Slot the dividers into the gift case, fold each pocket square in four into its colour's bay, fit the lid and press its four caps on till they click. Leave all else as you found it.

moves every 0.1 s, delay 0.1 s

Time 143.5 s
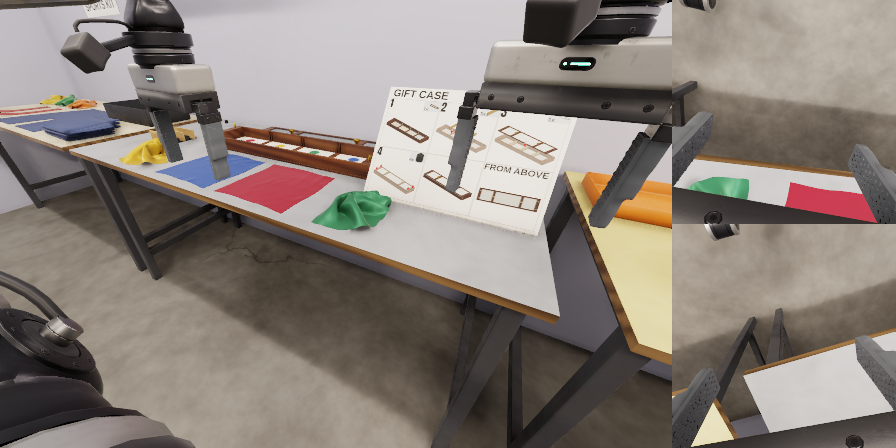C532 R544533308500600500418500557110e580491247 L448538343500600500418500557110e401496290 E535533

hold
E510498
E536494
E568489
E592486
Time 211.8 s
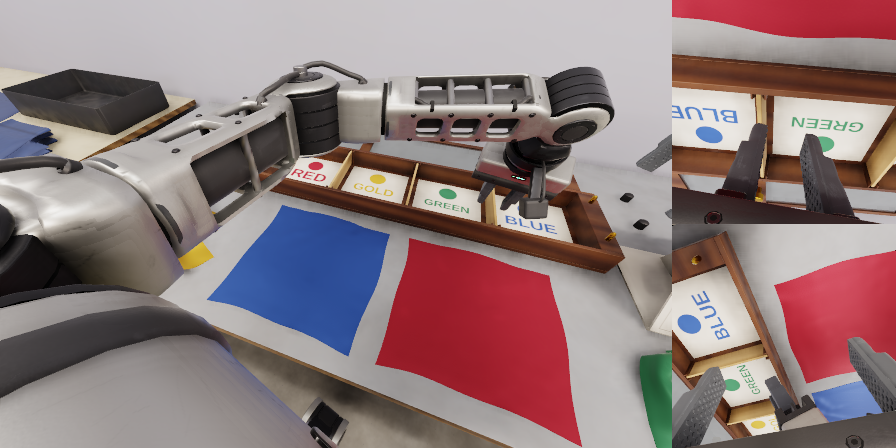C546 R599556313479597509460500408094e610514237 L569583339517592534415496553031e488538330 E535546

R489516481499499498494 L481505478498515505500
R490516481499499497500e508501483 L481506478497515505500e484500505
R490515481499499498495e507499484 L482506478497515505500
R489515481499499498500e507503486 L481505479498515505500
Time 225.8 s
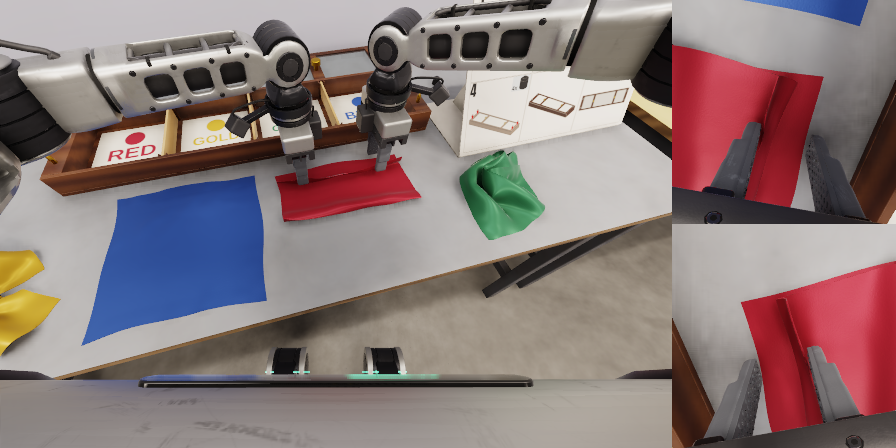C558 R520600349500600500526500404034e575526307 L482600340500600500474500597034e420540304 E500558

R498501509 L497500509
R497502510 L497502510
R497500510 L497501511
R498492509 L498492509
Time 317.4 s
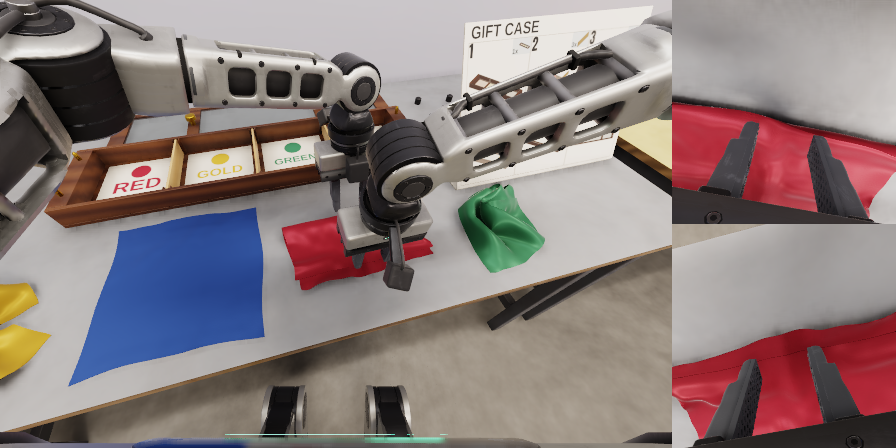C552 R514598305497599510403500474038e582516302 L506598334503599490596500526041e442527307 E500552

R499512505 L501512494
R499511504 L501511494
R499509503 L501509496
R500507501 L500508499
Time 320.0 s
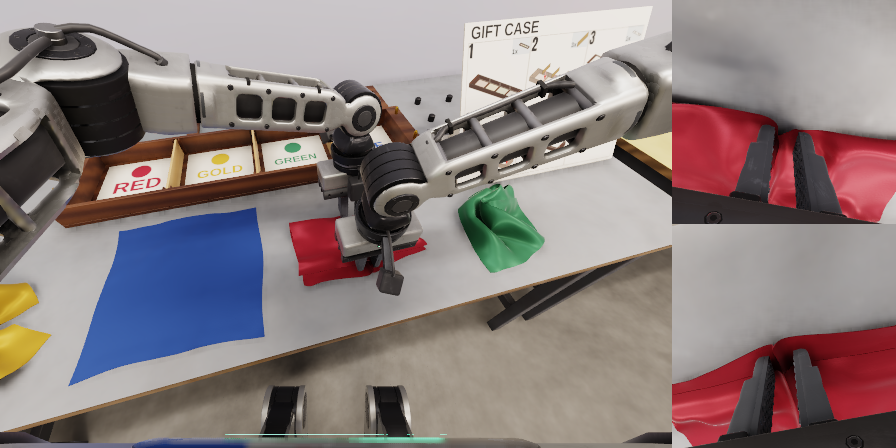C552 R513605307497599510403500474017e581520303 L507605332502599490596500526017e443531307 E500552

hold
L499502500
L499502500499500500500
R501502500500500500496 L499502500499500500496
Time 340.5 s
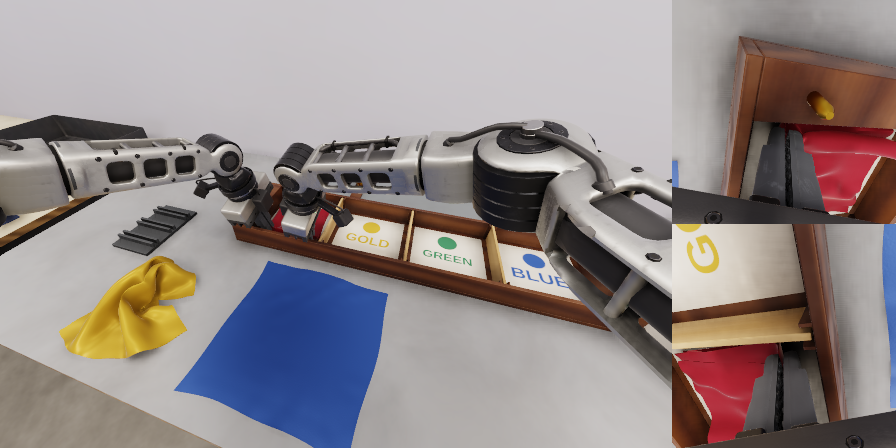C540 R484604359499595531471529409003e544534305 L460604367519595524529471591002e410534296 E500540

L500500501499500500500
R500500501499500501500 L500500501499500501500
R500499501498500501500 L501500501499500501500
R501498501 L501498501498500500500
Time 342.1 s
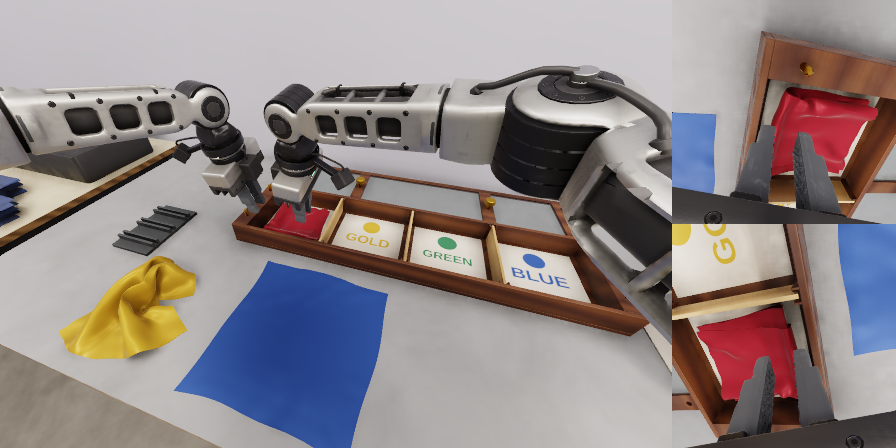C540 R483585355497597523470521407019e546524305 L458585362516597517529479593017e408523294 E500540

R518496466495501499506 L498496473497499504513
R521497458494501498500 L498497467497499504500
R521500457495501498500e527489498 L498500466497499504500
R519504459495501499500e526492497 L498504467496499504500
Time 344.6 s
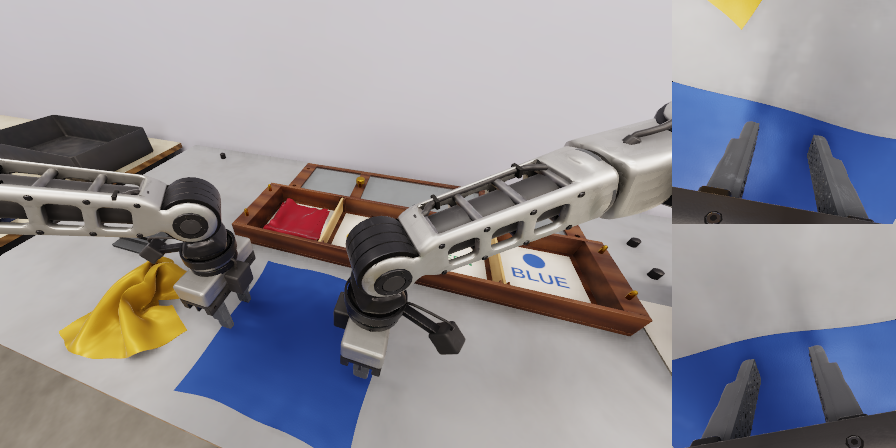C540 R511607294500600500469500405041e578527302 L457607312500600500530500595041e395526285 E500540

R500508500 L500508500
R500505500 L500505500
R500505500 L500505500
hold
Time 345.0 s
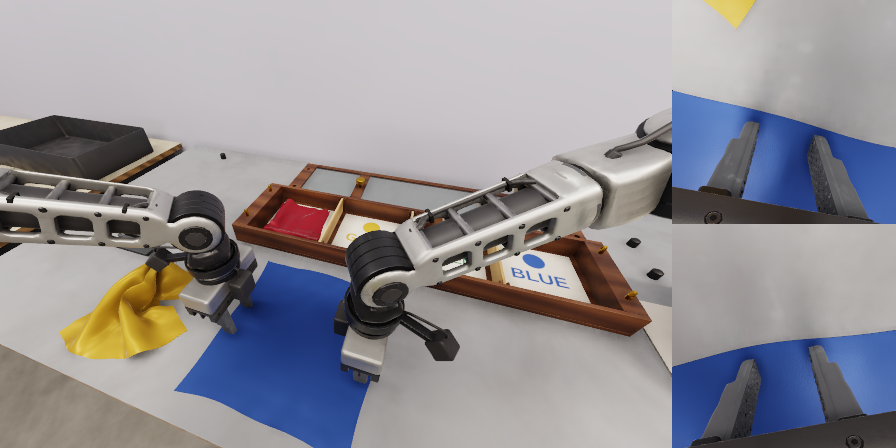C540 R511609294500600500470500405041e578529303 L457609312500600500530500595041e395527286 E500540

R500503500500500500497 L500503500500500500497
R500503500500500500493 L500503500500500500492
hold
R500503500500500500494 L499503500499500500495
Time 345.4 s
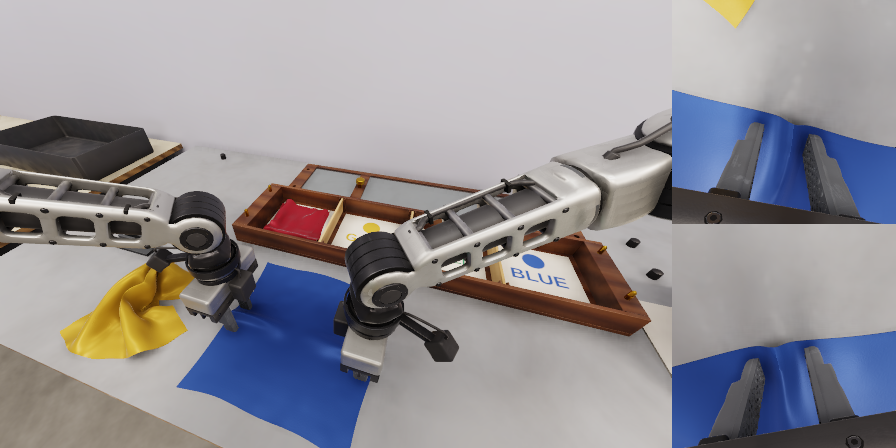C539 R511609294500600500470500404034e577529303 L457609313500600500530500595033e395527286 E500540

hold
hold
R500503500500500500494 L499503500500500500494
hold
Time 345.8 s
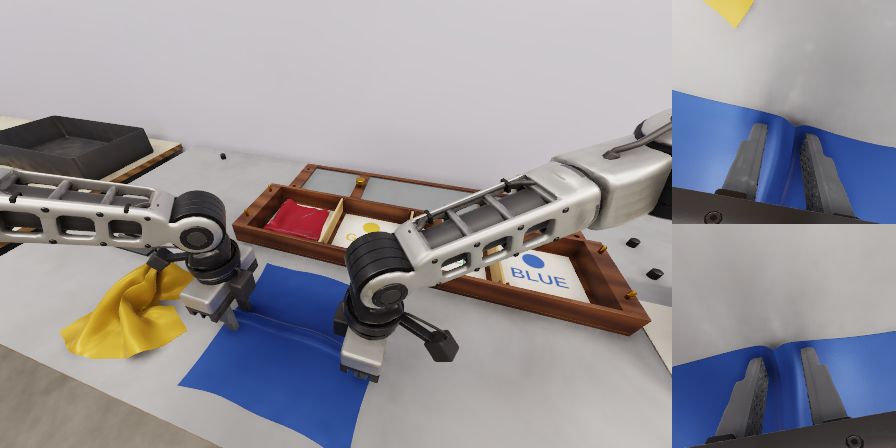C539 R510609294500600500470500404023e577529303 L457609313500600500530500595022e395527286 E500540

hold
R501503501500501500494 L500503500500500500494
hold
hold
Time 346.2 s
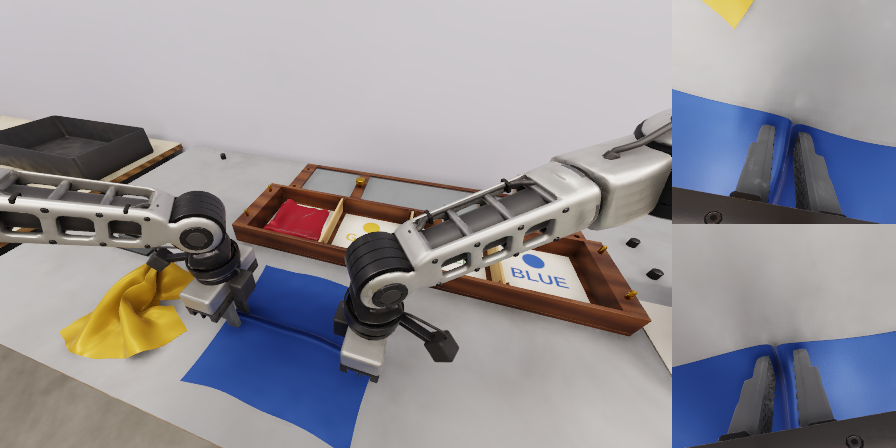C539 R511609294500600500470500405017e578529303 L457609313500600500531500595017e395527286 E500540

R500503500500500499494 L499503500499500500494
hold
hold
R501503501500500500497 L500503500500499500496
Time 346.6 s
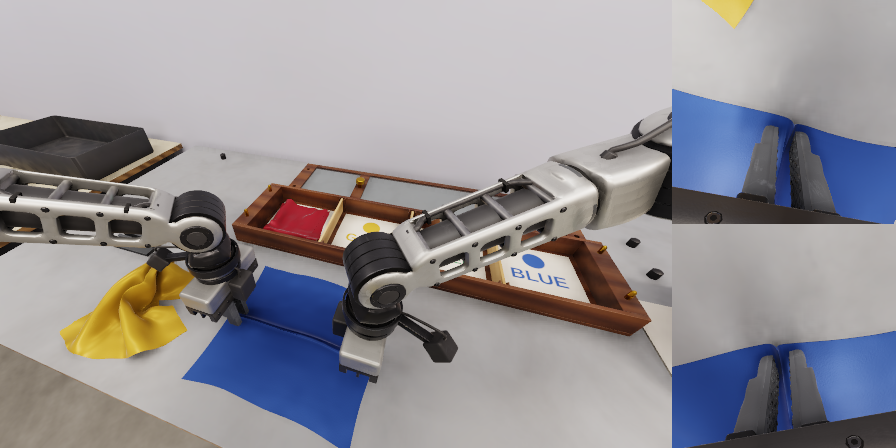C539 R510609294500600500470500405011e577529303 L457609313500600500531500595011e395527286 E500540

R501503501500500500497
L499503499
hold
hold
R501503500500500500500
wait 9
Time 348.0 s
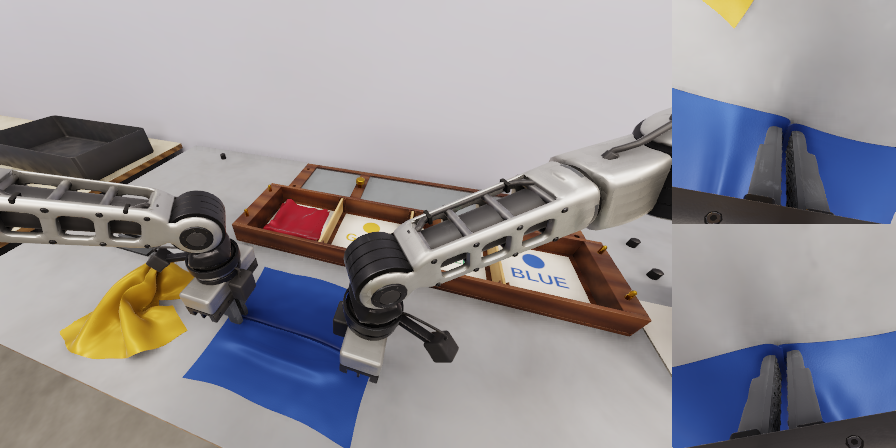C540 R510609294500600500470500405007e577529303 L457609313500600500530500595006e395527286 E500540

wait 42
R501496501 L499496499
R501489501 L499489499
R500483500500500500494 L500484500500500500495
R500482499 L500483500
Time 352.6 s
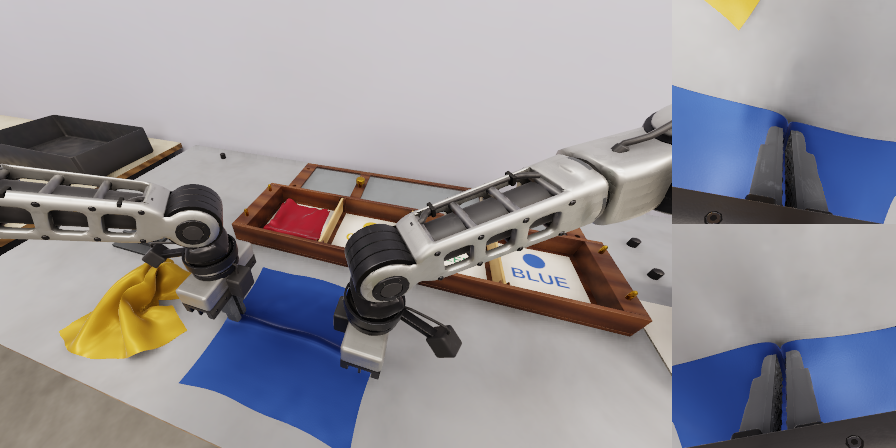C540 R511605294500600500470500405002e578526302 L457605312500600500530500595002e395526285 E500540

R499479498497500501500 L500479498497500500500
R499476497494500502500 L499475496494500501500
R499474497493500502500 L499474496493500502500e504485500
R498474496494500502500 L499474496494501503500
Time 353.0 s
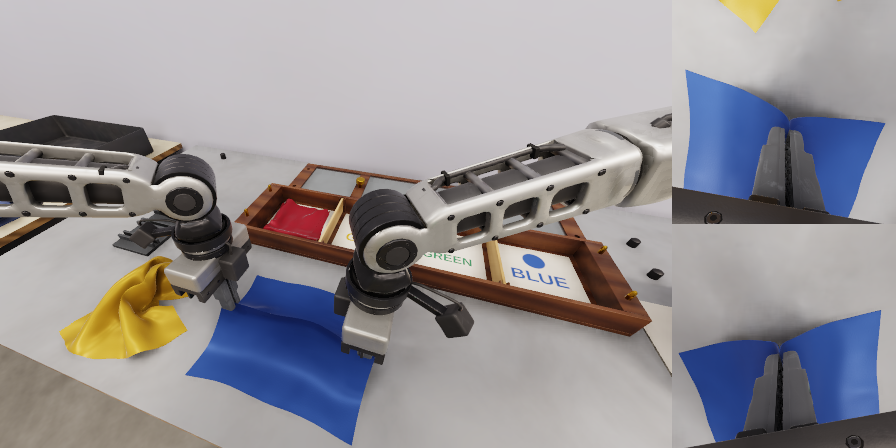C540 R510595293498600493470493405002e581522300 L456595311499600493530507595002e395521284 E500540

R498474495494500502500e505490496 L498474495494500503500
R498475495493500502500e505490496 L498475494493500502500
R498478493493500502500 L498478492493500502500
R497481491493500502500 L497481490493500502500
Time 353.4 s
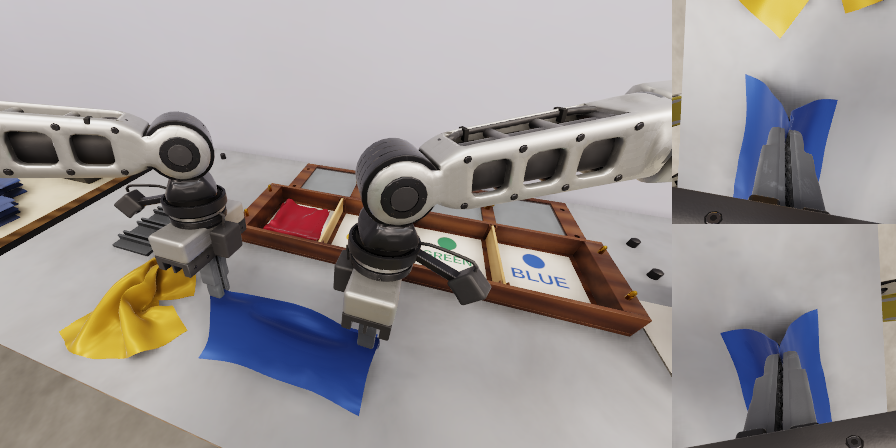C540 R509584290495598483470483406002e584518299 L456584308495599484530517594002e396516284 E500540

R496484488493500502500 L496484487493500502500
R495488485493500502500 L494488484493500502500
R494492482493500502500 L494492481493500503500
R493494479493500503500 L493494479492500503500
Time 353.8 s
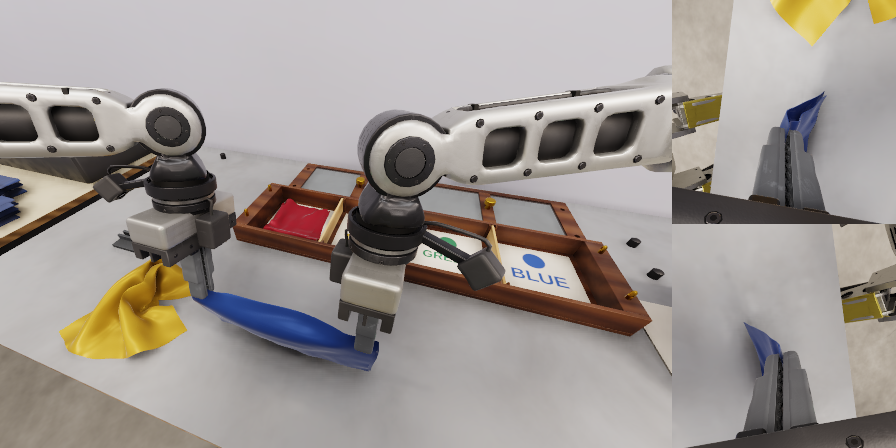C540 R507578284492596473471472409002e584518299 L453578301492596474529528592002e395515282 E500540

R493495478493500503500 L493495478492500502500
R492496478493500502500 L493495478493500502500
R492496478492500502500e495502502 L493496478493500503500e495497495
R493496480493500502500 L493496479493500503500e496497495
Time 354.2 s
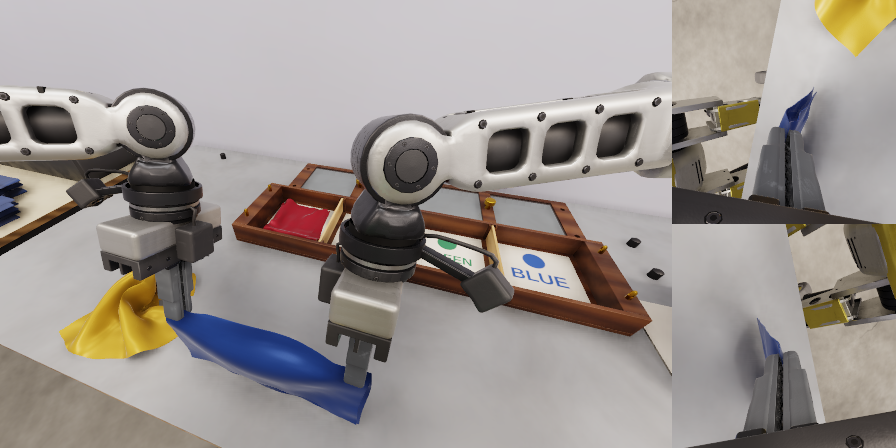C540 R504576274489592463472461412002e582520300 L450576292488592463528539588002e393514280 E500540

R496498488496500502500 L496498487e497500497
L498499496e499501499
R500500500 L500500500499500500500e500499500
L500500500
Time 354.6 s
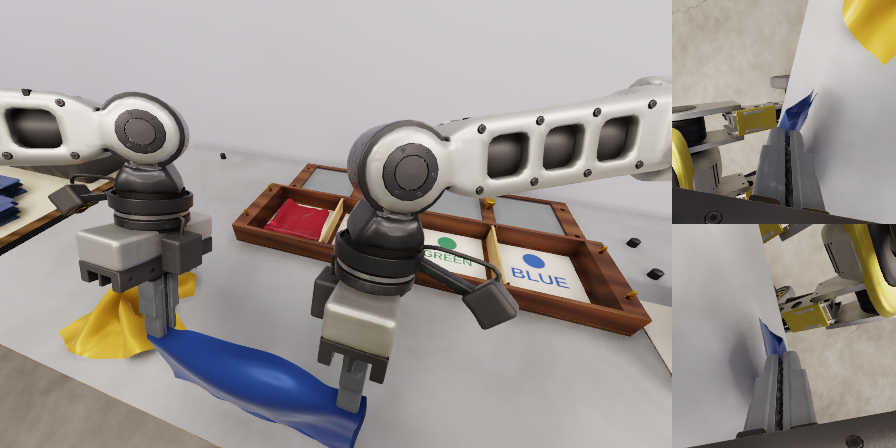C540 R503575271487591460473458414002e582520300 L449575288487591460527542586002e392514279 E500540

hold
hold
E500511
E500534
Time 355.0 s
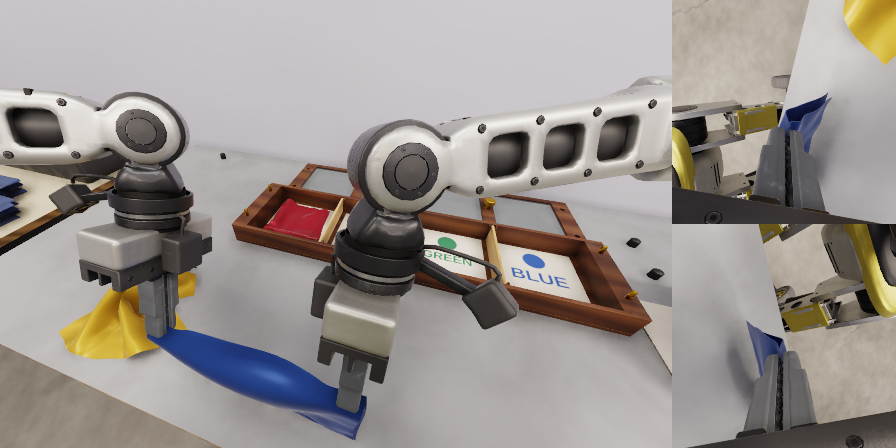C540 R503575271487591460473458414002e582520300 L449575288487590459527543586002e392514279 E500541

E500555
E500559
E500543
hold
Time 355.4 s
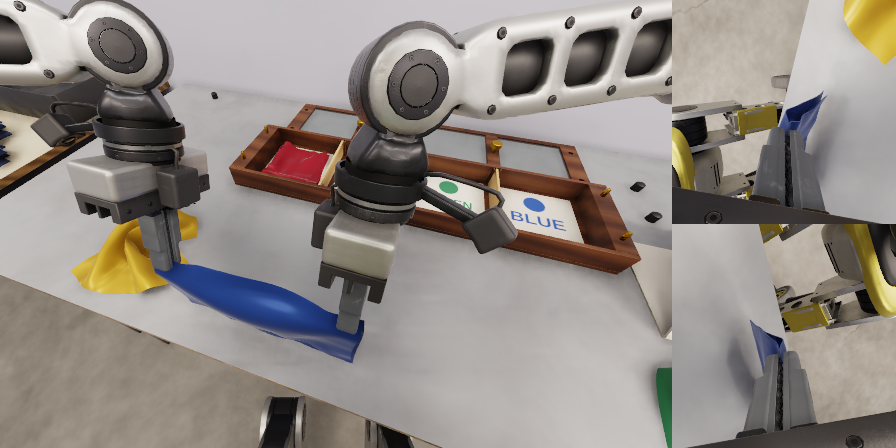C553 R503570273487591460472458414002e582515302 L449570291487590459527543586002e392509282 E500553

hold
hold
hold
hold
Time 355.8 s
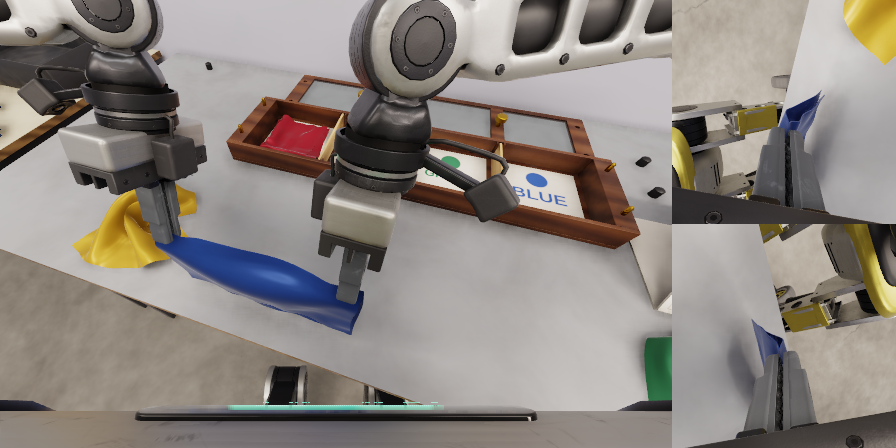C555 R503570274487591460472458414002e582515302 L449570291487590459528543586002e392509282 E500555

hold
hold
hold
R501512501499500500500 L501512501499500500500
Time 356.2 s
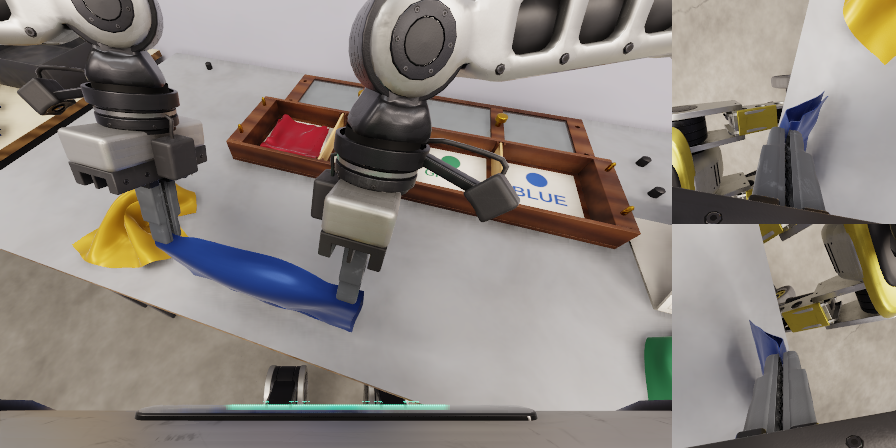C555 R503570274487591460472458414002e582515302 L449570291487590459528543586002e392509282 E500555

R502522503498500500500 L501522503
R503520509497500501500 L503521508498500501500
R504513514498500501500 L504514513498500501500
R506511517498500501500 L506510517498500501500
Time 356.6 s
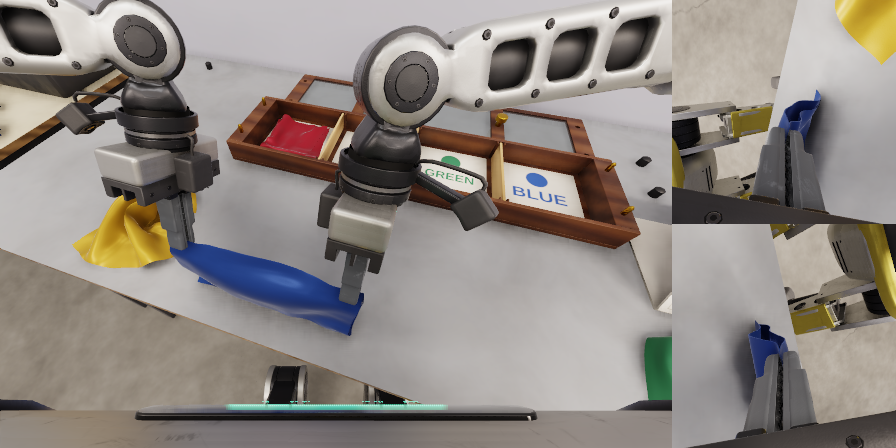C555 R504578277486589457473455415002e584521303 L450578294486589457527545585002e395512287 E500555

R506511519498500501500 L506510519498500501500
R507512520497500501500 L507512520497500501500
R507513521497500501500 L507513521496500501500e518506515
R507515522496500501500 L507515521496500501500e521507516
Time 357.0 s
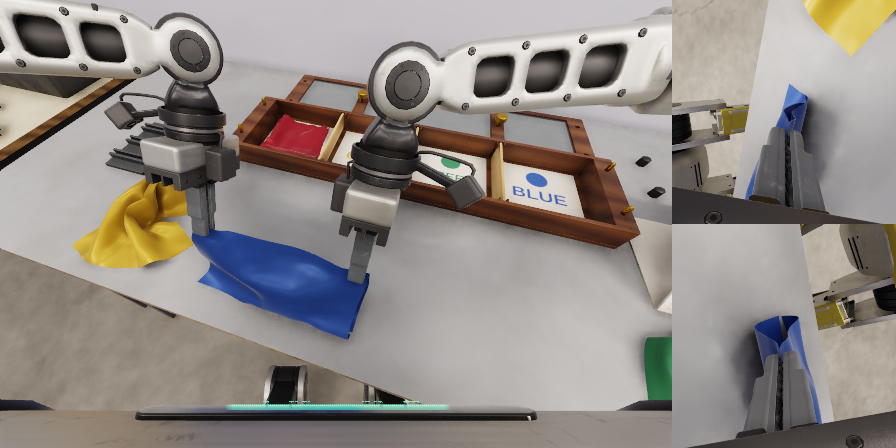C555 R507583286485587453474450417002e586526302 L453583303485587452526550582002e402515293 E500555

R507516521496500501500 L507517521496500501500
R507518521496500501500 L506518521497500501500
R507520521496500501500e497512501 L506519521497500501500
R506521520496500501500e497510501 L507520521496500502500
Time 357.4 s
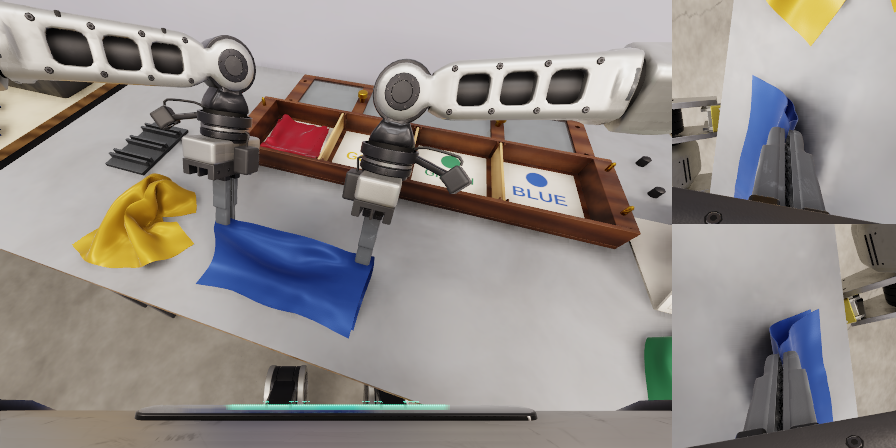C555 R510591296483583447475444421002e587532302 L456591313484583447525555579002e411521300 E500555

R506520519496500501500 L507520519496500502500
R506517518497500501500 L506518517497501501500
R505515516498500501500 L505516515498501500500
R505512514498500501500 L504512514498500501500
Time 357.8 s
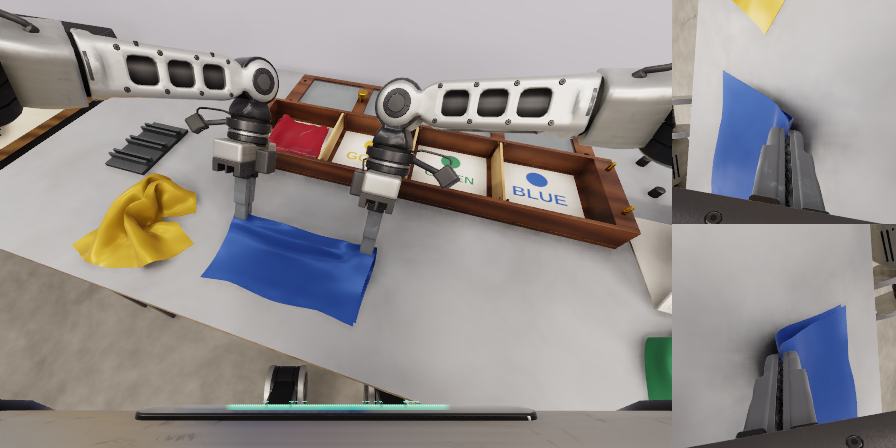C555 R513599303482580443476440424002e585537302 L459599320482580443525560576002e421528304 E500555

R504509512499500500510 L504508513499500501510
R502503508501500500508 L503504508501500500508
R501499504503500499508 L501500504504500499508
R501498502505500498500 L500498502505500498500
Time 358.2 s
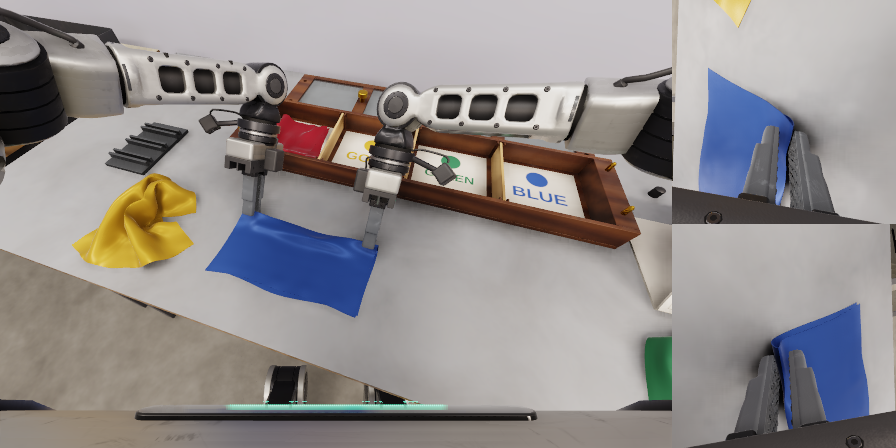C555 R514601307482580443476440423021e584538303 L460601324482580443525559577020e425530305 E500555

R501498502504500498500 L501497502504500498500
hold
R500498502502500500505 L501498501502500500505
R501490505506500499500 L502490505506500498500e494488498
